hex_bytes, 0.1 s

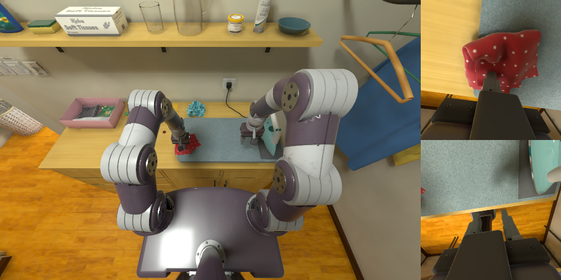R 187 604 379, 0 100 0, 100 0 3, 46. L -164 745 427, 0 100 0, 100 0 0, 0. Base. Head 0 57. Camera 1674, 0 84 54, 100 0 0

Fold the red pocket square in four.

80080080080080080082B7EF7E4801800800800FFF800800800800800
